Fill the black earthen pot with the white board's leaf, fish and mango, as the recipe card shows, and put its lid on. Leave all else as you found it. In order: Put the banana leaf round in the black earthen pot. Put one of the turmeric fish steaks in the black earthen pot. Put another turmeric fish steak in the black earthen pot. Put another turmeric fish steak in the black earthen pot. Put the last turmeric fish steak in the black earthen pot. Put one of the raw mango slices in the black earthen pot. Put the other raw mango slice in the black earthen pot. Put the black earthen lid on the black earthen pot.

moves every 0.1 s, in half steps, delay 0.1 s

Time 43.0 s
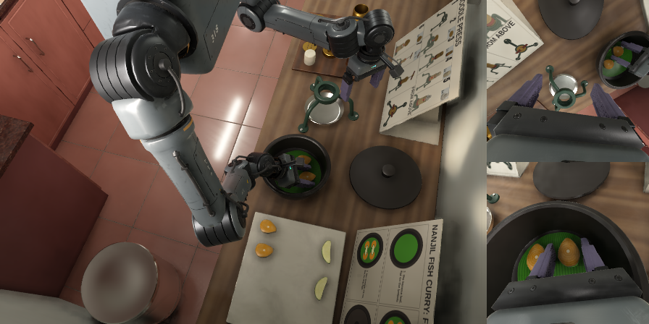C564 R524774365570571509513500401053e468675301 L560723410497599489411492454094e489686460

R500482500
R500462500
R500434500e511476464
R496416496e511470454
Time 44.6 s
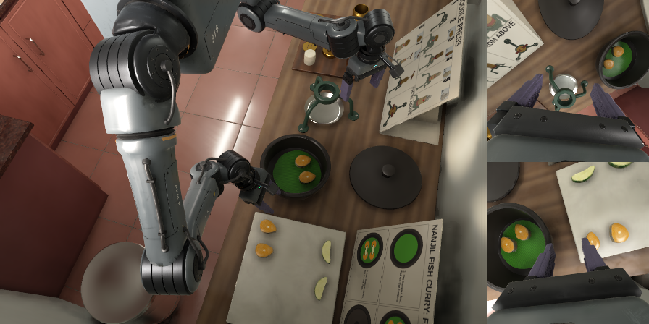C564 R494755337543589486464503407053e449659275 L560723410497599489411492454094e489686460

R467526457502516510500
R486530474
R498520488
hold
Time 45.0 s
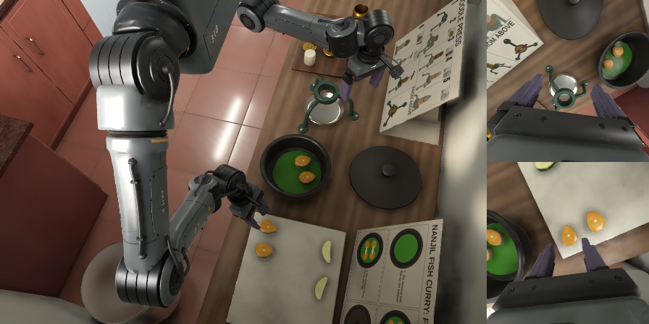C564 R484760326531593482450500413052e443654271 L560723409497599489411492454094e489686460

hold
hold
R508518494500496500506
R516536488500492502500
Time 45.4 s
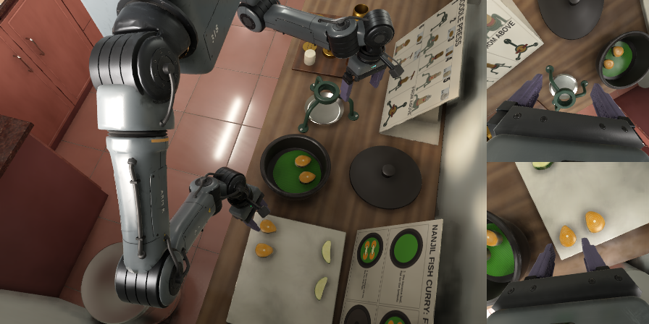C564 R485761325531593482451500413052e443654271 L560723410497599489411492454094e489686460

R520550486502490502500
R520554488502490500500
R512546492e518516514
R508530496
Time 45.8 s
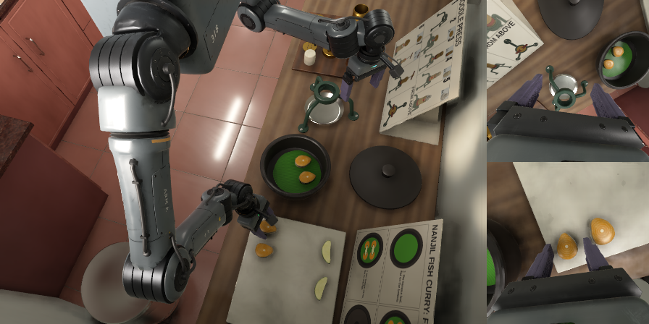C564 R489772322532593485457500410058e445657273 L560723409497599489411492454094e489686460

R504514498
hold
hold
hold
R500500500500500500478
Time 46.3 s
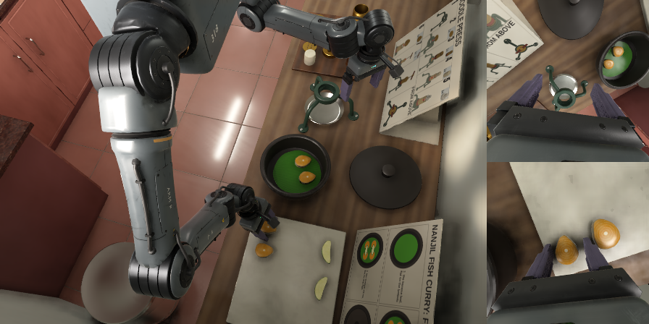C564 R489775322532593485457500410058e447658275 L560723410497599489411492454094e489685459

hold
hold
hold
hold
hold
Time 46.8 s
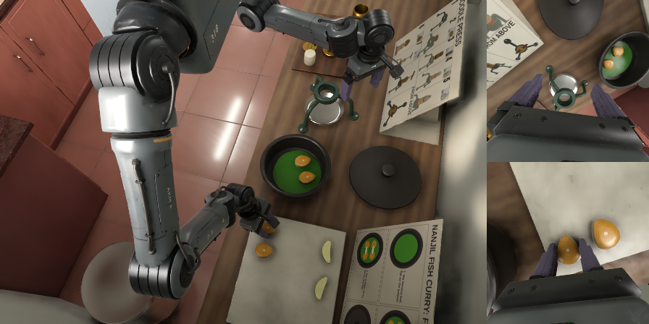C564 R489775322532593485457500410042e447658275 L560723410497599489411492454094e489685459

R500498500
R500482500
R500462500500500500495
R500440502
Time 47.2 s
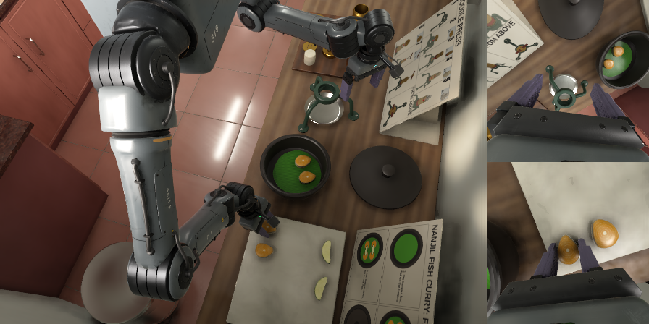C564 R489772322532593485457500410040e446657274 L560723410497599489411492454094e489685459

R504422512
R511424536500492500500
R519438562500484500500
R527466584498478500500
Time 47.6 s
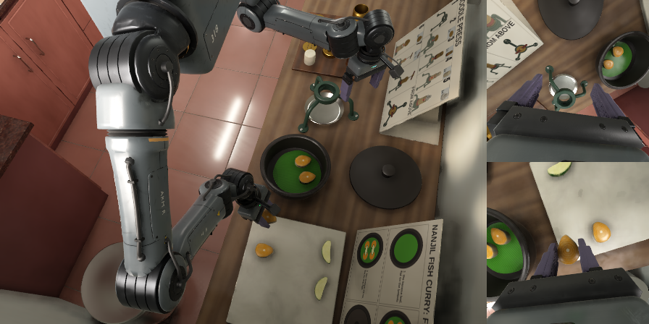C564 R491757328533594486461500408040e445651269 L560723409497599489411492454094e489685459

R530490595498472500500
R530500599500470500500
R530502599502470500500
R528504599500468500500
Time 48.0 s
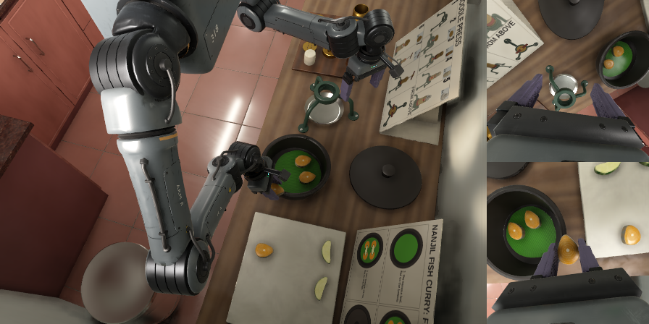C564 R497754348535594493481500402040e453659276 L560723410497599489411492454094e489685460

R528504599500468500500
R526504594500470500500
R524502588502474500500
R519502568502480500500
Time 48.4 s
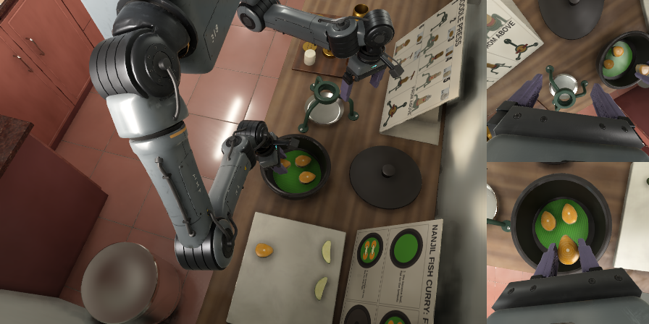C564 R503755370536593501504499400040e463668287 L560723410497599489411492454094e489685460

R511502544500486500500
R506500520500492500500
hold
hold
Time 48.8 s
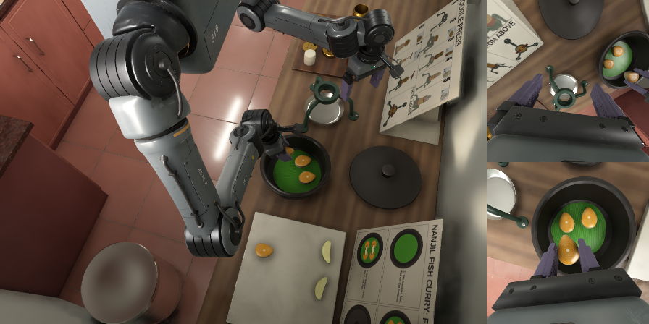C564 R506755378535593504513500401040e466671294 L560723410497599489411492454094e489685460

hold
hold
R500518500
R500538500
R498554502
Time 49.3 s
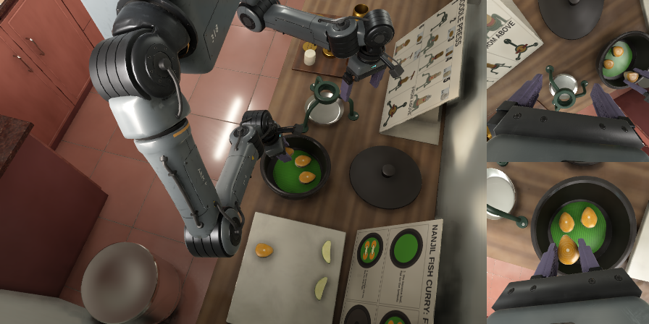C564 R506756378535593505513500401040e466672294 L560723410497599489411492454094e489685459

R500564500
R500560498
R500548500
R500536500
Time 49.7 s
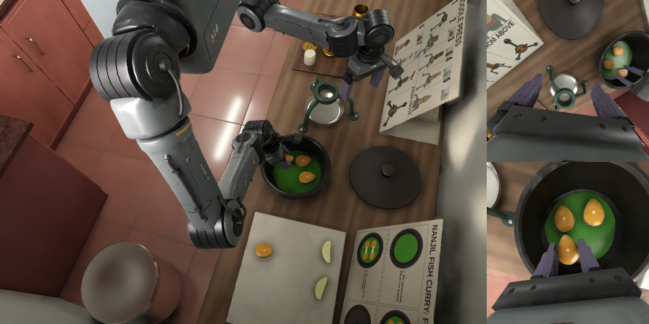C564 R506769378535593504513500401040e467674299 L560723410497599489411492454094e489685460

R500524500
R498512500
hold
R500500500
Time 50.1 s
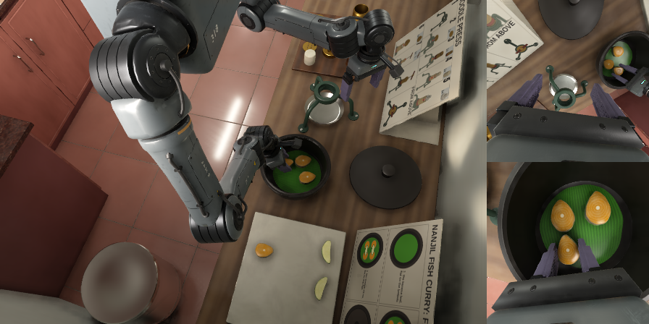C564 R506776378535593505513500401040e467676302 L560723410497599489411492454094e489685460

hold
R502500500500500500512
hold
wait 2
R500496500
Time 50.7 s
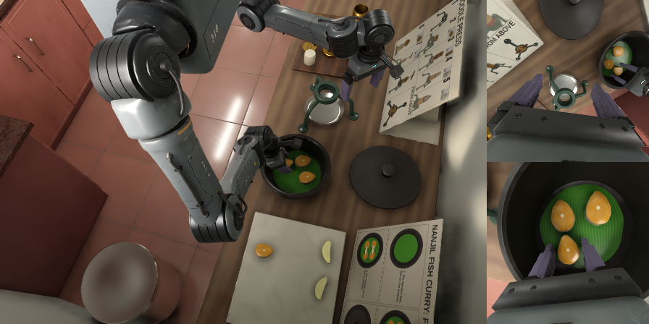C564 R506776378535593505513500401052e467676302 L560723410497599489411492454094e489685459

R500482500e492498492
R500466498
R498442498
R500422494
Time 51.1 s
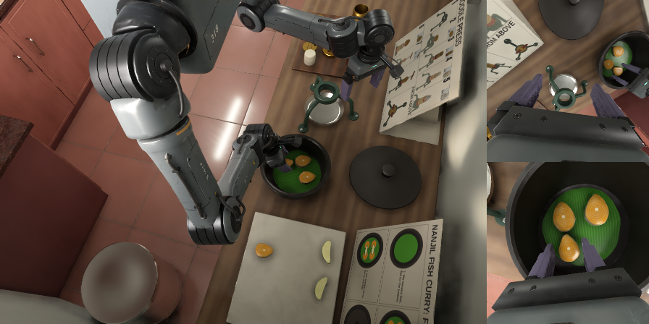C564 R505772378535593505513500401052e466675300 L560723410497599489411492454094e489685459

R490422472500502500500
R479436446500504500500
R469466421500508500500
R464490407500508500500
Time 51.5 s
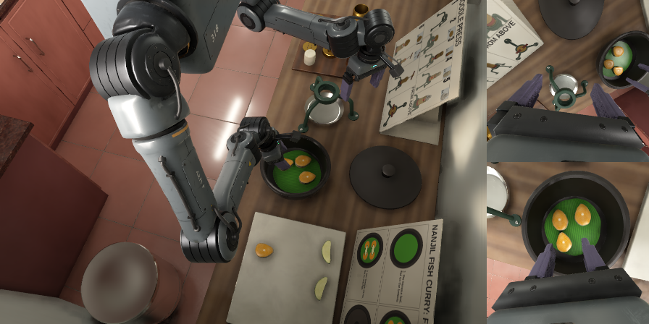C564 R503756372535593504512500401052e464669289 L560723410497599489411492454094e489685459

R462502403500508500500
R462502401500510500500
R462502403500510500500
R462502403498508500500
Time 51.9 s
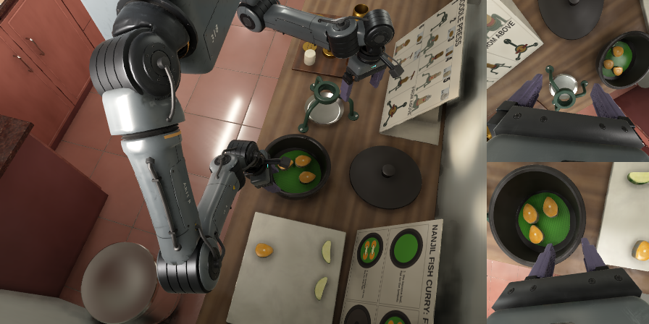C564 R495755351536593502505500400052e457658275 L560723410497599489411492454094e489685459

R462502403498508498500
R462502403500510500500
R462502403500510500500
R464502403500508500500
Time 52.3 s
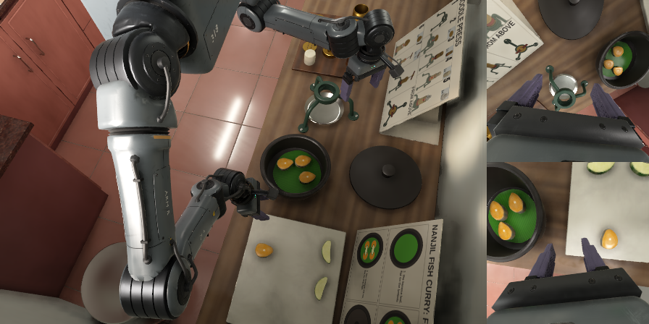C564 R487755330536593499498500400052e447645265 L560723410497599489411492454094e489685459

R468510407500508500500
R475518418500506500500
R489524446500504500500
R502528472
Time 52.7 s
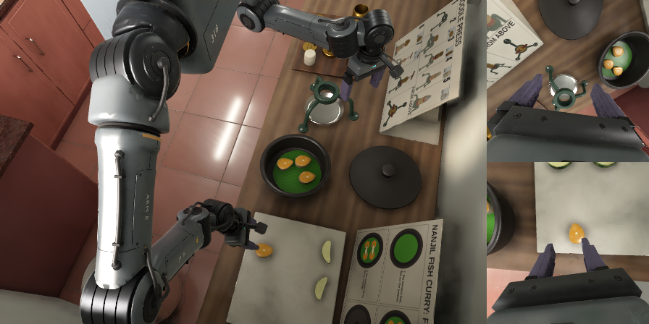C564 R480757309536593497492500400052e440635260 L560723409497599489411492454094e489685459

R506518492
R502506498
hold
hold
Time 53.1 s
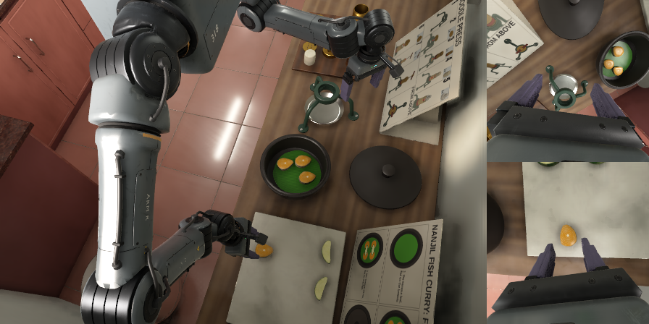C564 R480761306536593497491500400052e440636260 L560723410497599489411492454094e489685460

hold
R510518498500502500506
R518536496500504500500
R524550498
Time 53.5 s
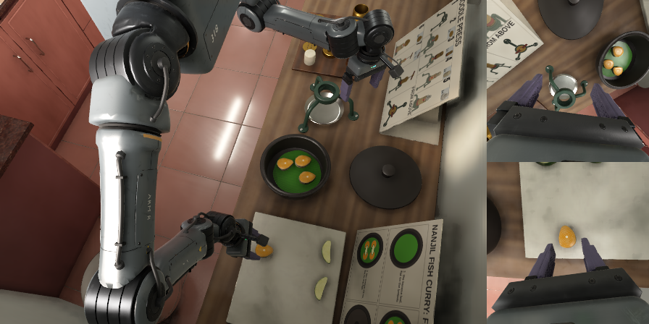C564 R481764305536593496490500400052e441637261 L560723409497599489411492454094e489685459

R522556496500502500500
R516544496
R508530498
R502516500
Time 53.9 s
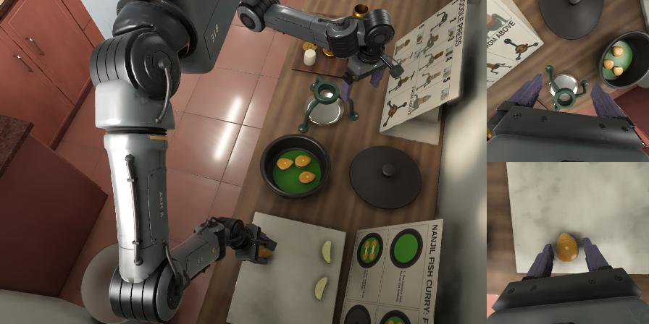C564 R486774305536593496489500401058e446645265 L560723410497599489411492454094e489685460

hold
hold
hold
R500498500500502500479
hold
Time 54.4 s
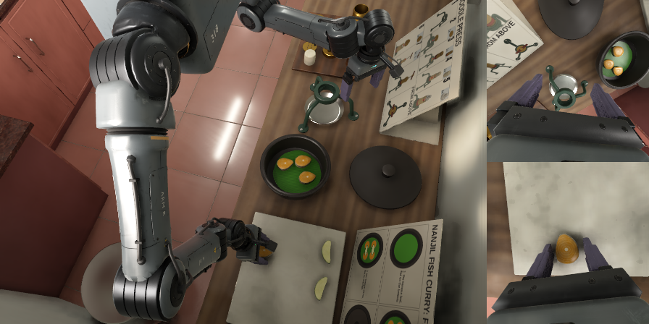C564 R486775305536593496489500401058e446647266 L560723410497599489411492454094e489685459

R500500500
hold
hold
hold
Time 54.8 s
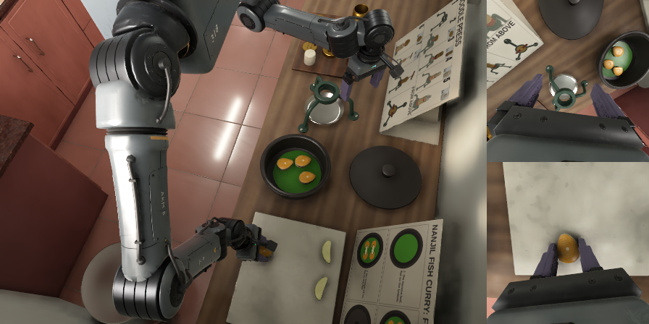C564 R486775305536593496488500401041e446646266 L560723410497599489411492454094e489685459

R500490500
R500472500500498500495
R502448500
R504424504
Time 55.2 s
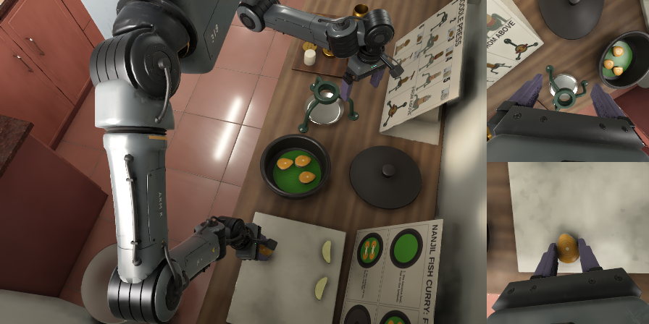C564 R486771305536593496489500401040e445644265 L560723410497599489411492454094e489685459

R510418524e490454476
R521430554500496500500
R533456581500490500500
R538482595500488500500
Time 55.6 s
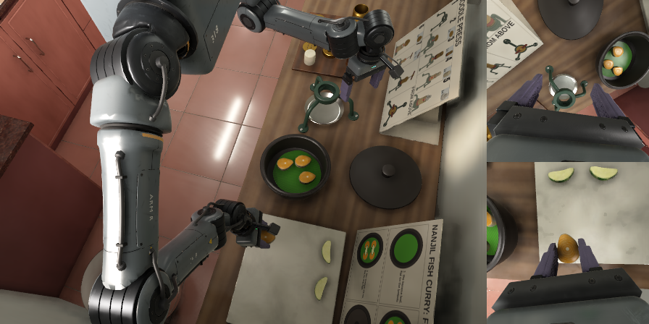C564 R489755313536593497491500400040e443636260 L560723409497599489411492454094e489686460

R540498601502488500500
R538502601502488500500
R538504599500488500500
R538504599500488500500
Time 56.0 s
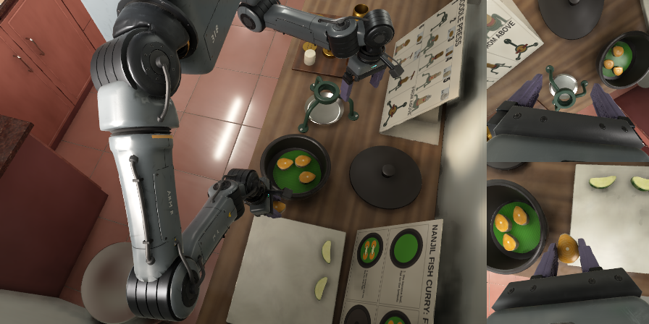C564 R497754335536593501500500400040e452647266 L560723409497599489411492454094e489686460

R536502599500488500500
R536502595500488500500
R531502581500488502500e541538547
R521502558500492502500
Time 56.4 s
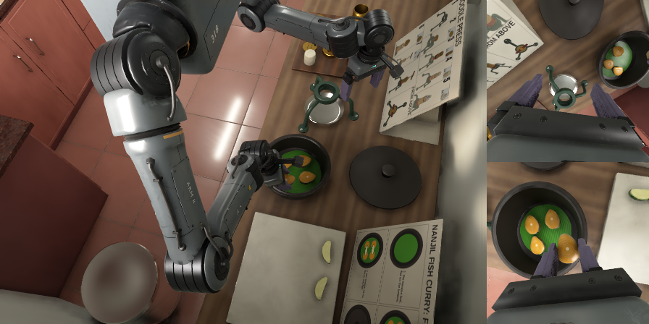C564 R506755356536593504510500400040e462659277 L560723410497599489411492454094e489686460

R513500532500496500500
R504500514
hold
hold
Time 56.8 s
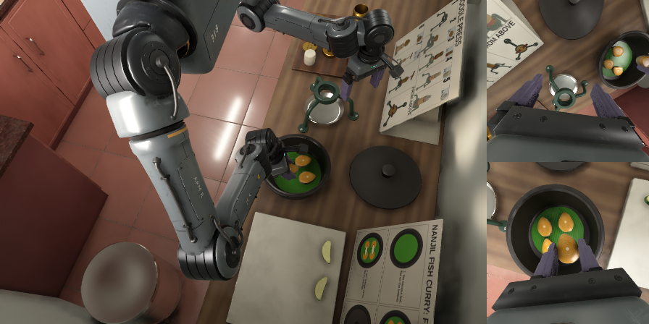C564 R508755362535594504513500401040e467663282 L560723410497599489411492454094e489686460

R500518500
R500538500
R498556502
R496566500500498500500
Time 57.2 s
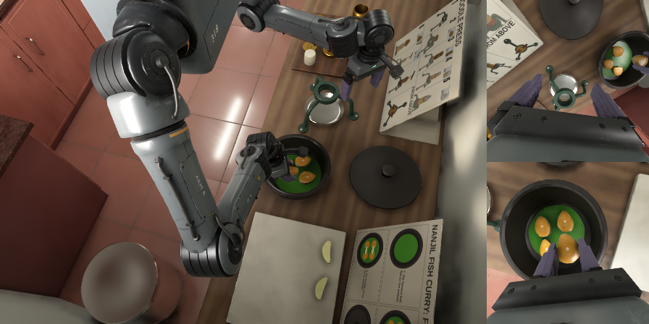C564 R508759362535593504512500401040e467664284 L560723409497599489411492454094e489686460

R498562500
R500550500
R500536500
R500524500
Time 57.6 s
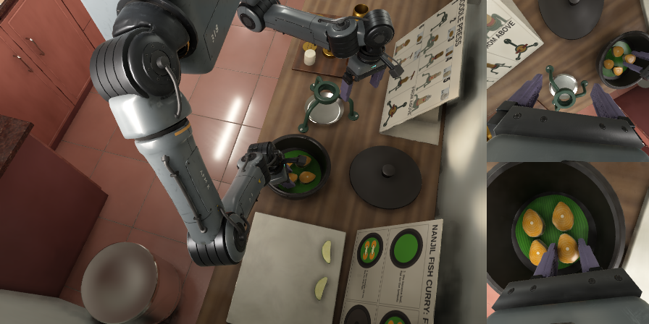C564 R508773363535593505513500401040e469668289 L560723410497599489411492454094e489686460

R500512500
hold
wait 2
R500500498500500500512
hold
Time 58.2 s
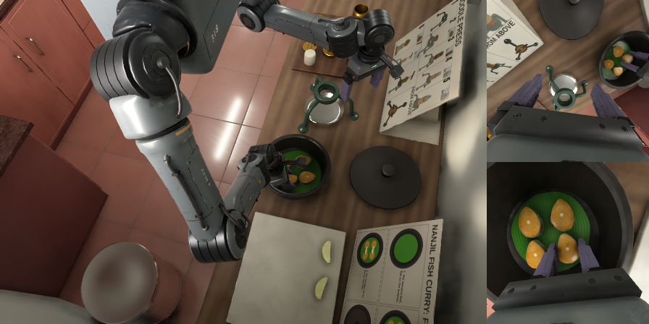C564 R508776363535593505513500401040e469669291 L560723410497599489411492454094e489686460

R500500500
hold
hold
hold
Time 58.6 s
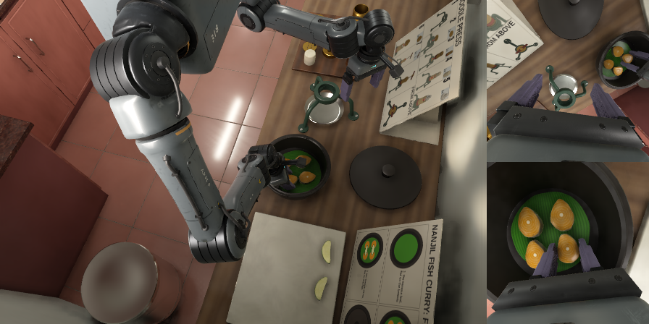C564 R508776363535593505513500401049e469669291 L560723410497599489411492454094e489686460

R500490500
R500472500
R500448498
R500422496
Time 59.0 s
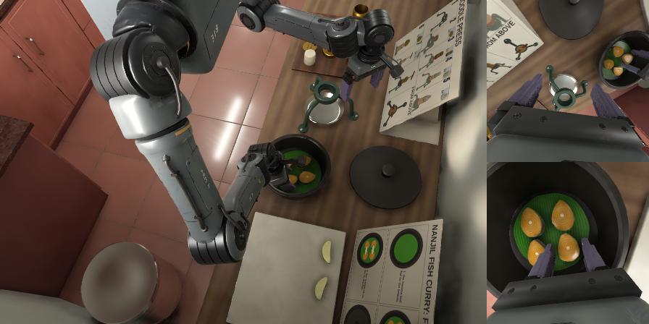C564 R508773363535593505513500401052e469668290 L560723410497599489411492454094e489686460

R506418488502496498500
R512436472502488496500
R517460456504478496500
R519482446506470494500
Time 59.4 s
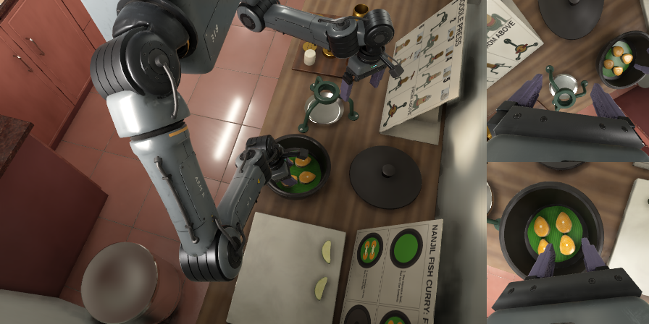C564 R509757360536593507518501402052e467661280 L560723410497599489411492454094e489686460

R521496442508466492500
R521500444508464492500
R521500444506464494500
R521500444506464494500
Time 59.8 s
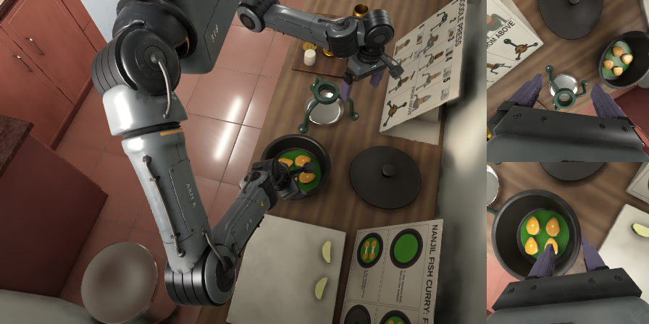C564 R513755347538590521542504409052e465649270 L560723409497599489411492454094e489686460

R521500442508464492500
R519498442508464492500
R519498442508464494500
R519500442508464494500
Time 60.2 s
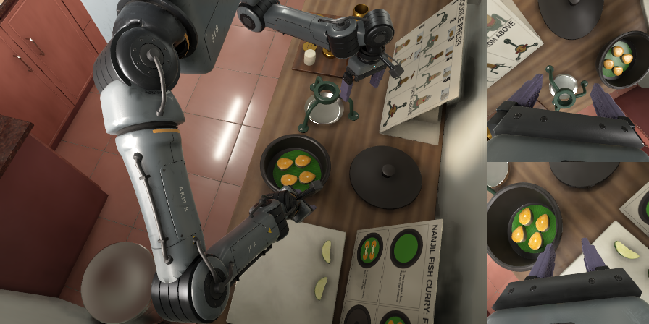C564 R518754335535587536565505424052e464641264 L560723409497599489411492454094e489686460

R519500442508466492500
R519500444508466492500
R519500444506464492500
R519500442506464494500
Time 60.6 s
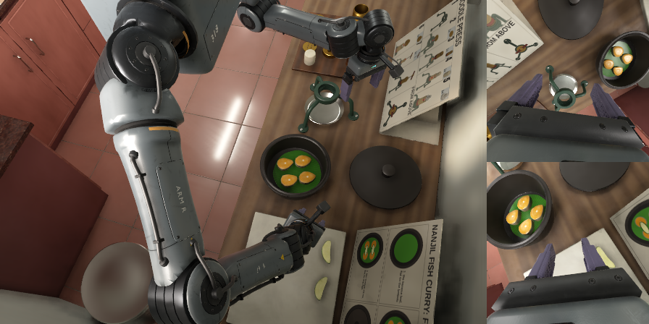C564 R522754322527582550583505445052e466636262 L560723409497599489411492454094e489686460

R517500442508464494500
R517500442508464492500
R517504442506464492500
R519510442506466494500
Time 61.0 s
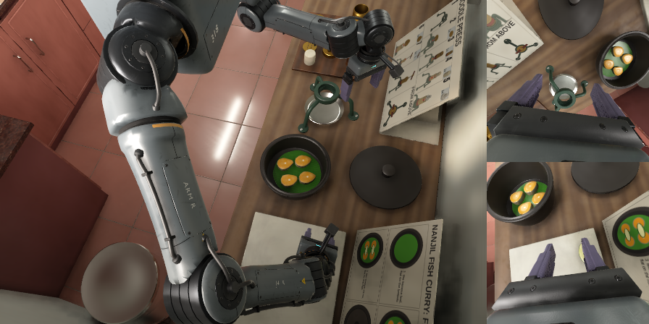C564 R526754309517578560596502471052e472635263 L560723409497599489411492454094e489686460

R519518456504474496500
R514528476502488498500
R506528492
hold
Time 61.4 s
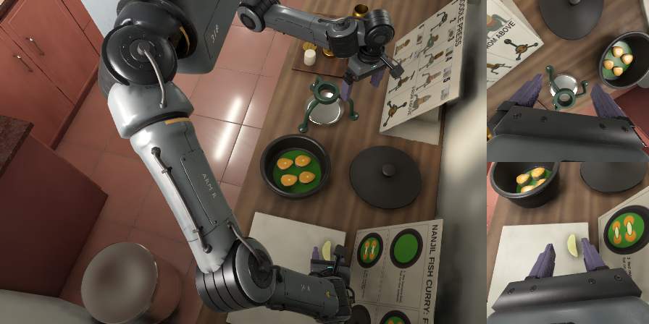C564 R530758300508575565599499489052e482638269 L560723409497599489411492454094e489686460

R502502500
hold
hold
hold
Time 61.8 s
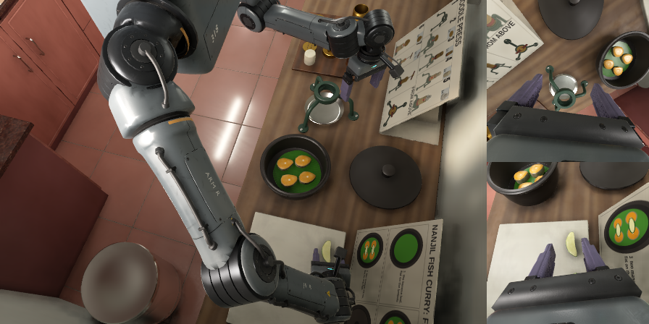C564 R530760300508575565599500489052e483640270 L560723410497599489411492454094e489686460

hold
R504518510500500500489
R508538520
R509552530500502500500
R510556526
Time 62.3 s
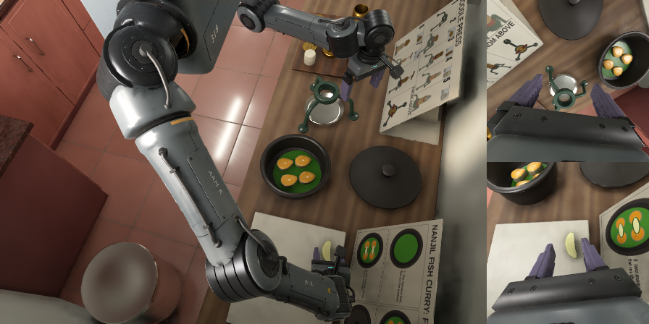C564 R531764302507575565599500489052e485644274 L560723409497599489411492454094e489686460

R506546518
R504532510
R502516502
hold
